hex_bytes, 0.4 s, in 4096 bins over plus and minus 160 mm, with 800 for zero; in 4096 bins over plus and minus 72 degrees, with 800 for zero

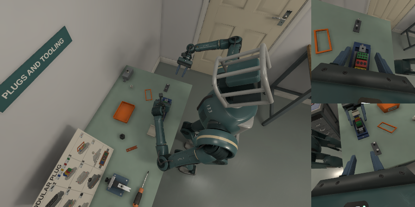R 203 982 843, -38 58 -72, -88 1 48, 42. L 86 1028 620, 29 63 72, 93 -1 -36, 72. Base. Camera 1096, 1 86 51, 100 -2 0

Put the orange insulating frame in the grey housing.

8008008008008008009EB9996017668B182A77E57A800800800
